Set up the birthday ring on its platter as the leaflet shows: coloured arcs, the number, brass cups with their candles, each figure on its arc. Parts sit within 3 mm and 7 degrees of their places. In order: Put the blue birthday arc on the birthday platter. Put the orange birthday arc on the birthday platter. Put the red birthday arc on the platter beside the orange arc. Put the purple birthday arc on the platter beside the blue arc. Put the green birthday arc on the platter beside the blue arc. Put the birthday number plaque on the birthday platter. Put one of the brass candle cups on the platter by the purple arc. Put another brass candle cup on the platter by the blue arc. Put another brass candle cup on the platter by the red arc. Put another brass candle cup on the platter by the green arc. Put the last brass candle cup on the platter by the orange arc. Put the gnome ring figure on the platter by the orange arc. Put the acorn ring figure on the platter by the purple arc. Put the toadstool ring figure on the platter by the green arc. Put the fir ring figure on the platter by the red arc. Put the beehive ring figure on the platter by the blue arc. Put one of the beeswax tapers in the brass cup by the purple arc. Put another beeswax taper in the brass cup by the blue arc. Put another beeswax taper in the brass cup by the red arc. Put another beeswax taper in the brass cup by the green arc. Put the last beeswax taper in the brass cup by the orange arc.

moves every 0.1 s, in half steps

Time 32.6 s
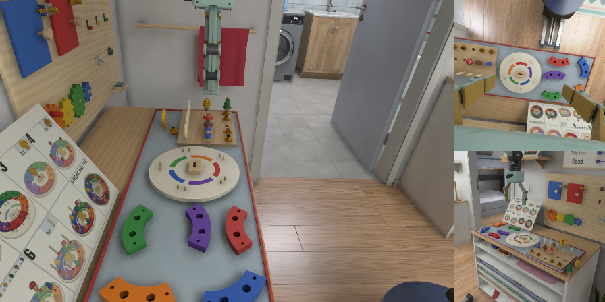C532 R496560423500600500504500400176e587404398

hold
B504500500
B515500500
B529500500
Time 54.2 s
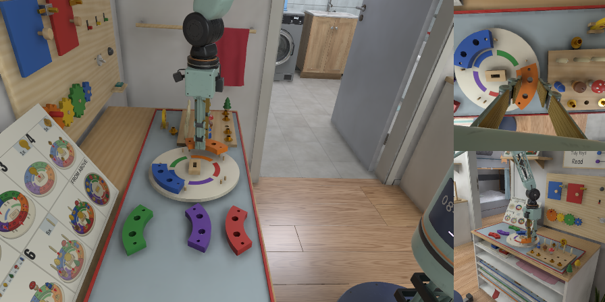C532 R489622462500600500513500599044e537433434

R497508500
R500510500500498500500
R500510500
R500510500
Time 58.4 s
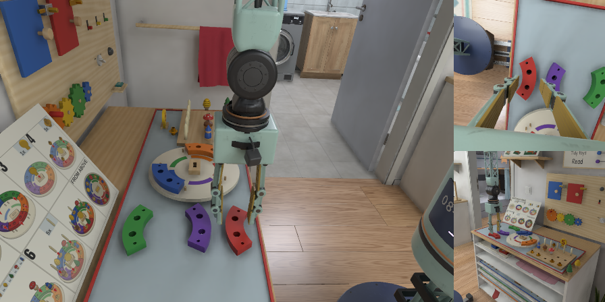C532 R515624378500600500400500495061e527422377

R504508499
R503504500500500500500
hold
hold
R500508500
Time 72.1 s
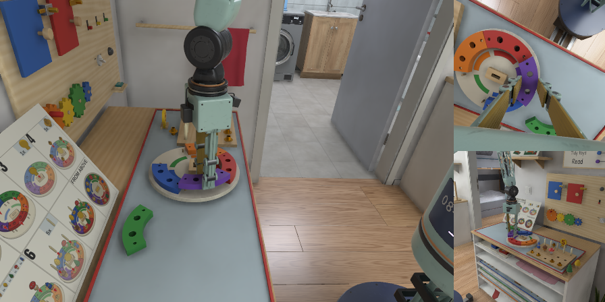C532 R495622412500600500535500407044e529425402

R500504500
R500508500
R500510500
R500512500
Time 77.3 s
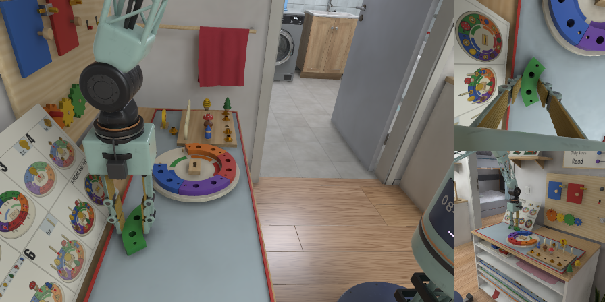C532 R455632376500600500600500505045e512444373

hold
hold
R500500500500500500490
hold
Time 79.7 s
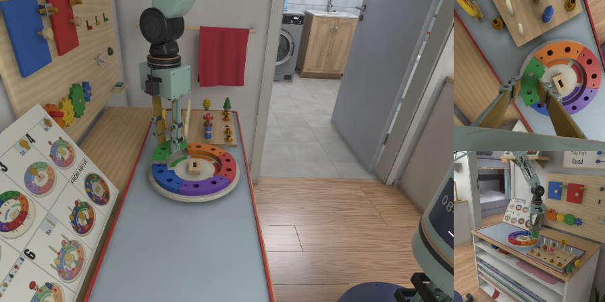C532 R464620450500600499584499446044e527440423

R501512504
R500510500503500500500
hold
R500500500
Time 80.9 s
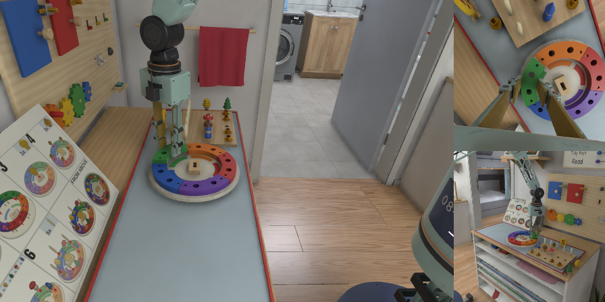C532 R464624450500600500584500445044e525442423

R500510500
R500510500
R500512500
R500512500
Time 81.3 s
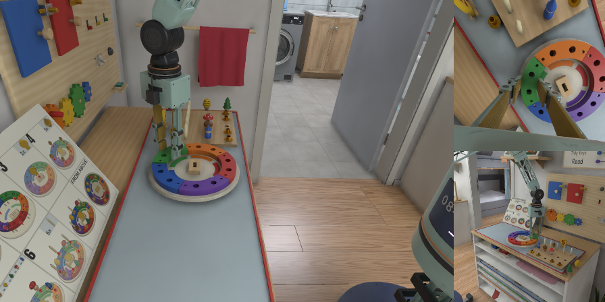C532 R464627450500600500584500445044e525444423

R500510500
hold
hold
R500502500500500500513
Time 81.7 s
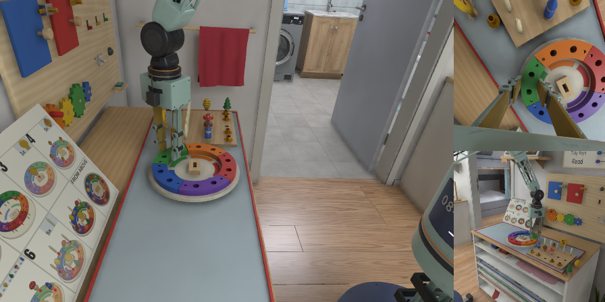C532 R464627450500600500584500445044e524445424

hold
hold
hold
hold
R500498500
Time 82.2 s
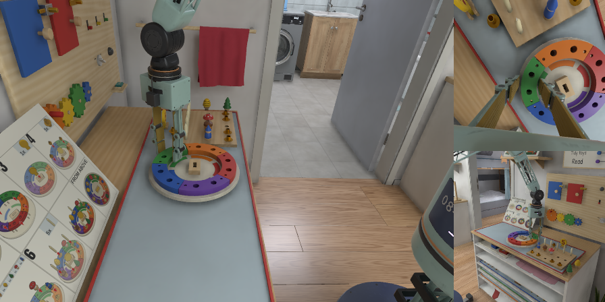C532 R464628450500600500584500445057e524445424

R500494500
R500486500
R501476502500500500468
R500452510500498500500
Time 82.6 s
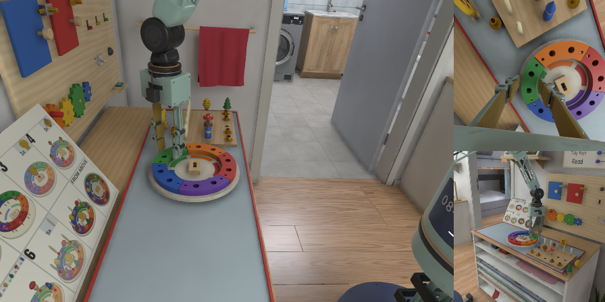C532 R464624450500600500584500445057e525443423

R495430524500494500500
R488426548500486500500
R482444573499478498500
R476470599499470498500
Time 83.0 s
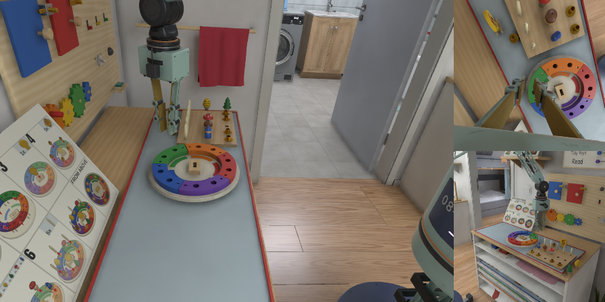C532 R461610462500600500590500456025e531436426

R472490617499466498500
R469502627500464500500
R467504631501462502500
R471504629501462502500
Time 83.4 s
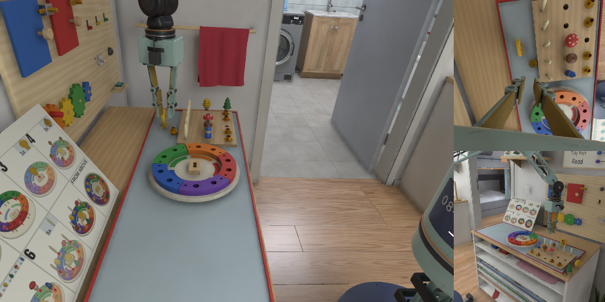C532 R455609489501600498598499482025e531447440

R471504626504464502500
R476508605504470502500
R481510581505476504500
R486514552505484504500
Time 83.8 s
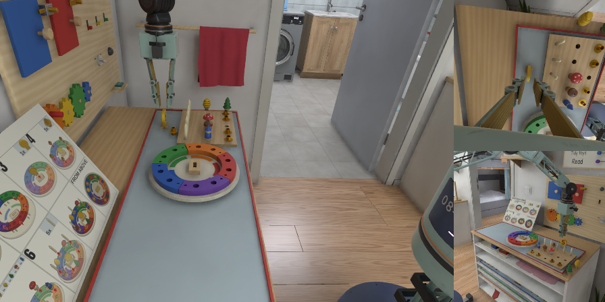C532 R450611509501600498600499503025e531462452

R493514528
R498512511504498502500
R500510503
hold
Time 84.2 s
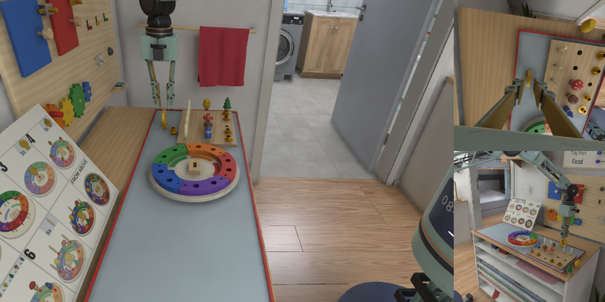C532 R450613511500600500600500504025e531465454

R497502500501500502500
hold
hold
hold
R500506500
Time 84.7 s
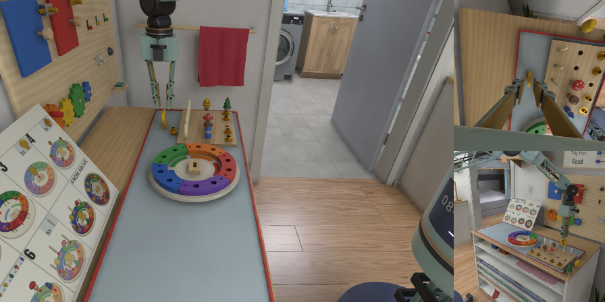C532 R450613511500600500600500505025e531465454

R500514500
R500528500500498500500
R500538500
R500542500
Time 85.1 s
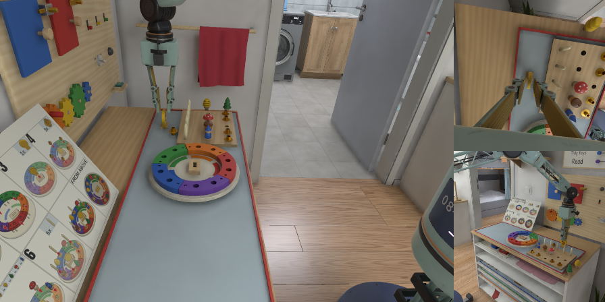C532 R450618511500600500600500505025e530468454

R500536500
R498522501
R498512501501500502481
R500506500
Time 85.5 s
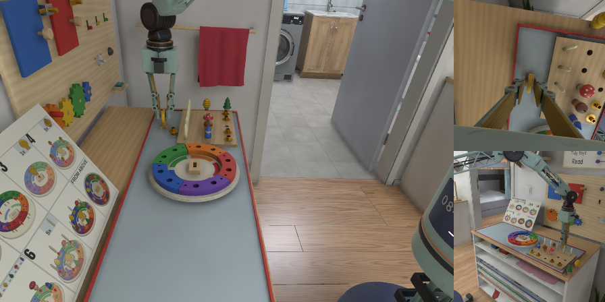C532 R450623511500600500600500505024e529472455

hold
hold
R500500500500500500495
R500500500500500500495
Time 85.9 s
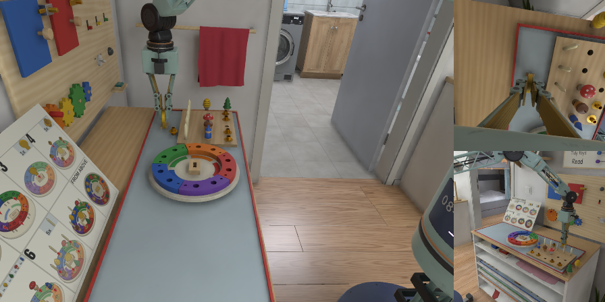C532 R450624511500600500600500505008e529472455

R500498500
R500488500
R500472497
R506450488
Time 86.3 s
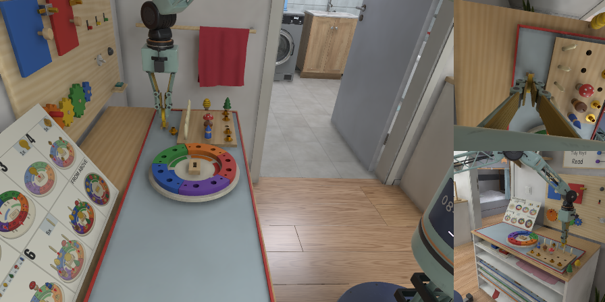C532 R450621511499600500600501505008e530470455

R512436476
R523446451
R534468428
R546490404
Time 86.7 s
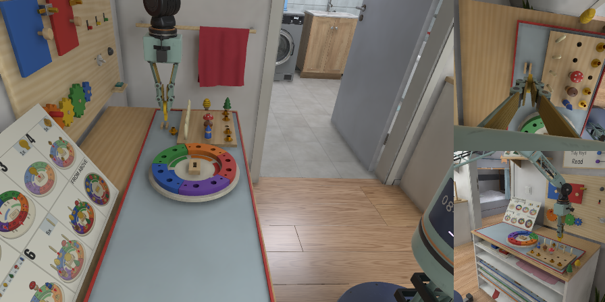C532 R454611501498600501600502505008e533454448

R552494389
R556498381
R556498381
R558500380
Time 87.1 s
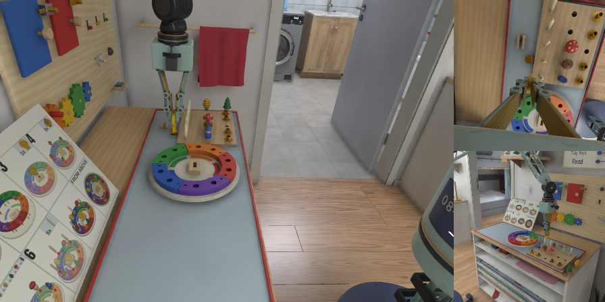C532 R466610477498600502600502505008e535437436

R558500380
R558500380
R556500384
R550500393
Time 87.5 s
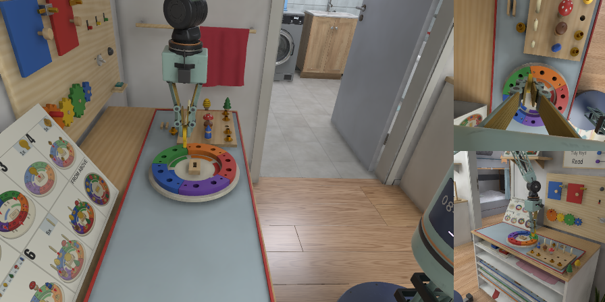C532 R478610452498600502600502505008e537426423

R545502407
R532506432
R521510457495502496500
R510512480
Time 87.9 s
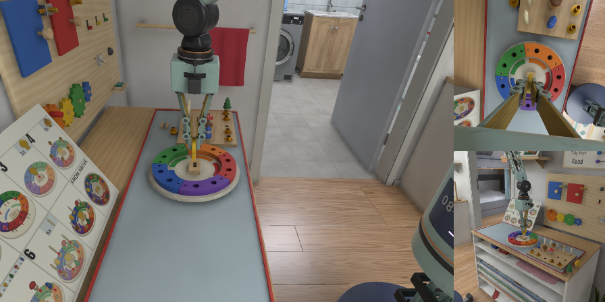C532 R486611437499600501600501505008e536422415

R502514493
hold
R498506501
R500502500
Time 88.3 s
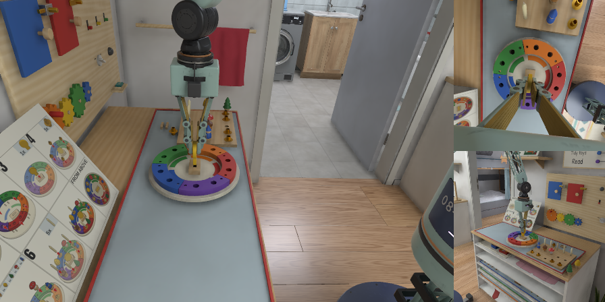C532 R486613436500600500600500504008e535423416

hold
hold
hold
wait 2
R498504501
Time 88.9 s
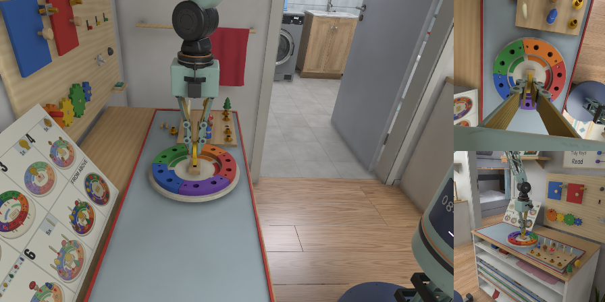C532 R486613436500600500600500505008e535423416

R500506503
R501510502
R500510500
R500512500
